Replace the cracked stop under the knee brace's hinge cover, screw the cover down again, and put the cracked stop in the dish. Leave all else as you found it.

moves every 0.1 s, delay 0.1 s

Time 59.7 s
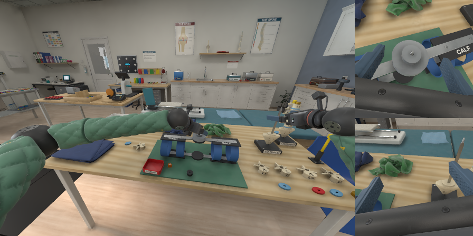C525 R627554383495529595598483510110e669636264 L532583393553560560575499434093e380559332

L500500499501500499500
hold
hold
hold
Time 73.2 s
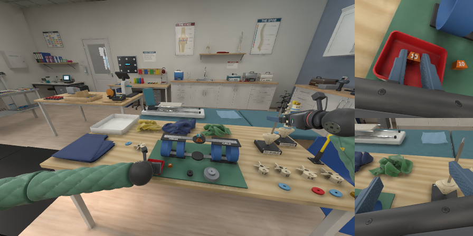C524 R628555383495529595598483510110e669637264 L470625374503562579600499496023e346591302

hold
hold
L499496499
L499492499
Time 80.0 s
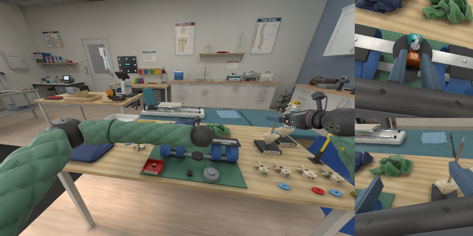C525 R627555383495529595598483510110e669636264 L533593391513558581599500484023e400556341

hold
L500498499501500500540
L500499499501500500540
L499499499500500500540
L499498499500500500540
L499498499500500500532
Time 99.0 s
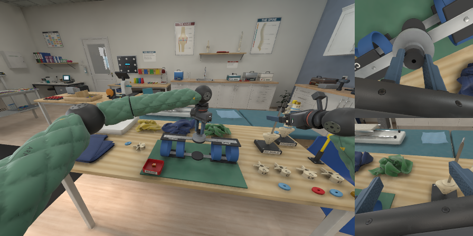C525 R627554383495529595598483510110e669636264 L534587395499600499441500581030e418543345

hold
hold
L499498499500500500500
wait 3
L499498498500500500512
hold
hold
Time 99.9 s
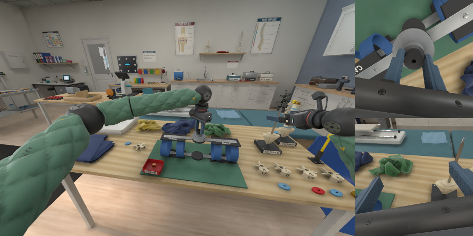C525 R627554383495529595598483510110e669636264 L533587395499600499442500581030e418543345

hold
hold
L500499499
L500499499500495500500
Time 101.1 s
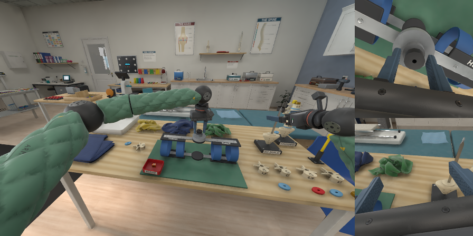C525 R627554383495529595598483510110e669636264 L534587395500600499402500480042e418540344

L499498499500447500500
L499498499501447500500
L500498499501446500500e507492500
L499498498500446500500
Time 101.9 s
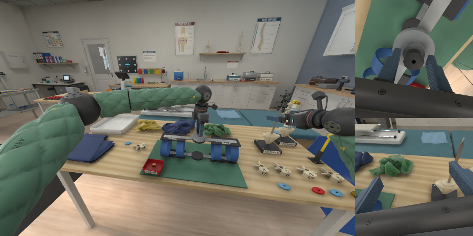C525 R627554383495529595598483510110e669636264 L534587395500600499523499403042e418532343

L499498499500446500500
L500498498500447500500e508488499
L499498498500447501500
L499498499501447501500
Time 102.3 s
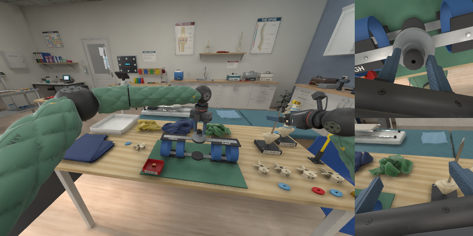C525 R627555383495529595598483510110e669636263 L534587395500600499591500458042e419525341

L499499499501446500500
L500498499500446500500
L499498499500446500500
L499498498500446500500
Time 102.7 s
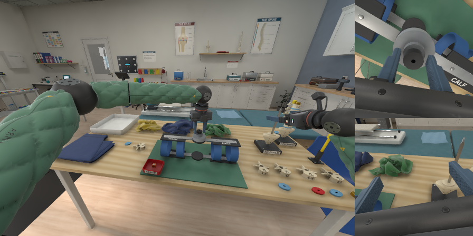C525 R627555383495529595598483510110e669636263 L534587395500600500596500527042e419521340

L499498498500446500500
L500498498500447500500
L500499499500446501500
L499498499500449501500
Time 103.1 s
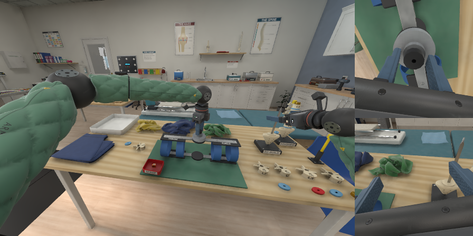C525 R627555383495529595598483510110e669636263 L534587395500600500547500588042e421515339

L499498499500457500500
L499498499500469500500e511492498
L499498498500484500500
hold
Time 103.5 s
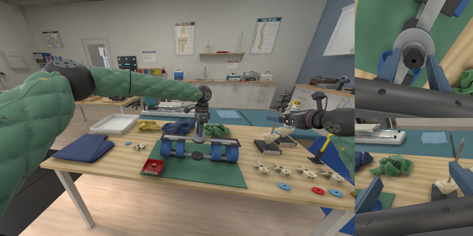C525 R627554383495529595598483510110e669636264 L534587395499600499492501600042e424508336

hold
L499499499
hold
L499499499500500500484
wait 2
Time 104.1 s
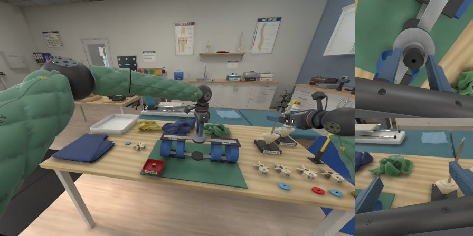C525 R627554383495529595598483510110e669636264 L534587395499600499491501600042e424507336

hold
hold
L499498499500511500500
L499498499500526500500
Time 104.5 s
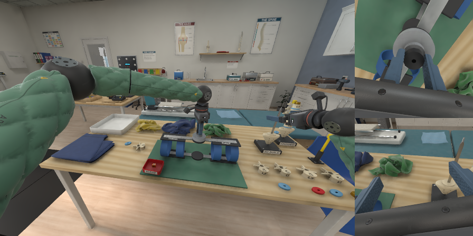C525 R627554383495529595598483510110e669636264 L533587395499600499493501600030e424507336

L499498499500540499500
L499498499500549499500
L500498498500552499500
L500498498501554499500
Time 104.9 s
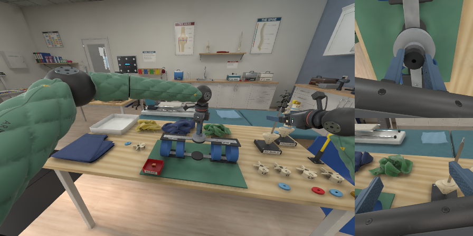C525 R627554383495529595598483510110e669636264 L533587395499600499553501585030e422513338

L500498499500553499500
L500498499500554499500
L500498499500554499500
L500498498500553499500
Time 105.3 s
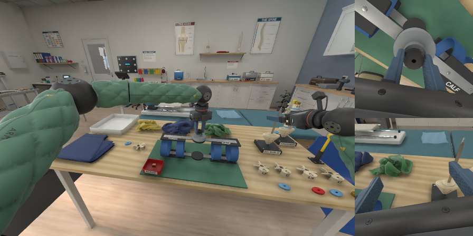C525 R627554383495529595598483510110e669636264 L533587395499600500598501521030e420520340

L500498498500553499500
L500498498500553499500
L500498499500554499500
L500498499500553499500
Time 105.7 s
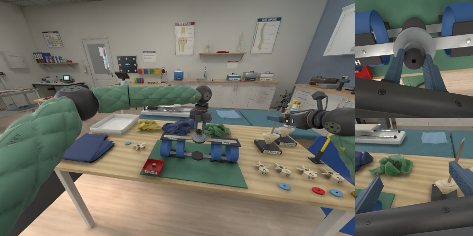C525 R627554383495529595598483510110e669636264 L533587395500600500583500444030e418527342

L500498498500554499500e505513504
L500498498500553499500
L501498498499554499500
L501498499499553499500
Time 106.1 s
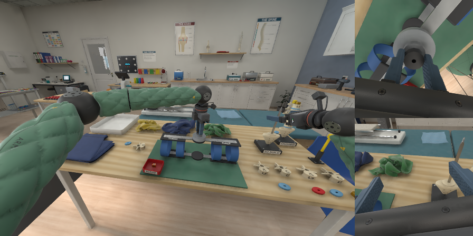C525 R627554383495529595598483510110e669636264 L533587395500600500517500402030e418531343

L500498498499554499500
L500498498500553499500
L500498498500553500500
L500498498499554500500
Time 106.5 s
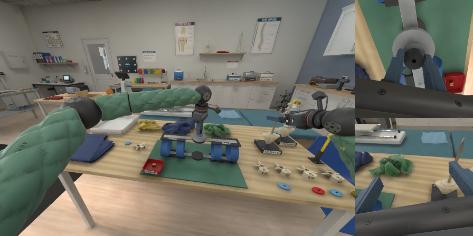C525 R627554383495529595598483510110e669636264 L533587395500600500441500419030e418536343

L500498498499553500500
L500498498500553500500
L500498498500554500500
L500498498499555500500
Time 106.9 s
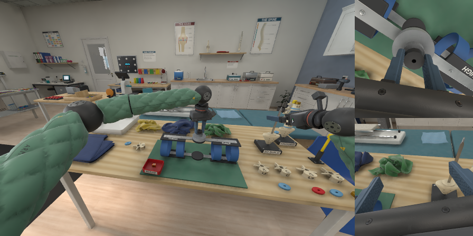C525 R627554383495529595598483510110e669636264 L534587395500600500401500487030e418540344

L500498498499553500500
L500498498500552500500
L500498498500547499500
L499498498499538499500
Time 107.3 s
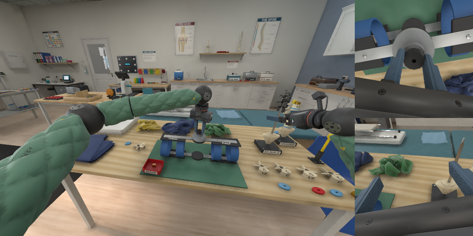C525 R627554383495529595598483510110e669636264 L534587395499600500421500561030e418543345

L499498498500524500500
L499498499500510500500
hold
hold
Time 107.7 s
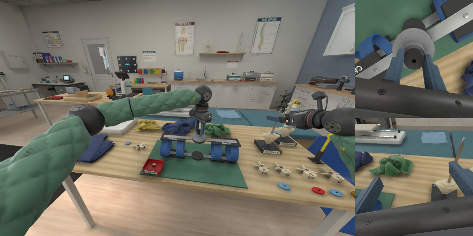C525 R627554383495529595598483510110e669636264 L534587395500600500442500582030e418544345

L499498498500500500512
hold
hold
hold
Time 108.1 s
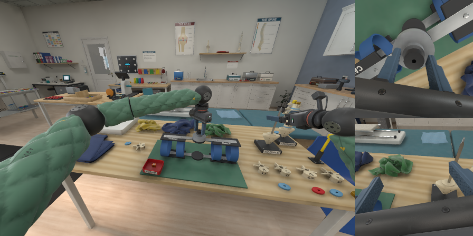C525 R627554383495529595598483510110e669636264 L533587395499600500442500582042e418544345

L500499499500494500500
L500499499500481500500
L500498499500467500500e505495500
L499498499500456500500
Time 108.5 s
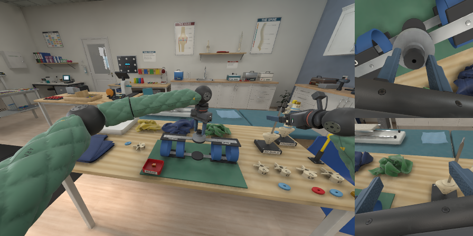C525 R627554383495529595598483510110e669636264 L534587395499600499427500569042e418544345

L499498499500450500500
L499498498500447500500
L499498499500446500500
L499498499501447500500
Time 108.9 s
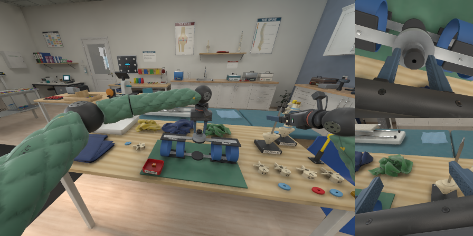C525 R627554383495529595598483510110e669636264 L534587395500600499400500500042e418540344

L499498499501447500500
L499498498500447500500
L499498498500447500500
L499498499500447500500
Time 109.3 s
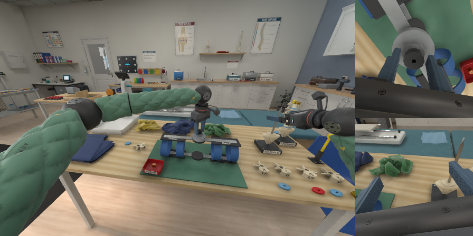C525 R627554383495529595598483510110e669636264 L534587395500600499430500428042e418537344

L499499499500447500500
L499499499500447500500
L500498499500446500500
L500498499500446500500
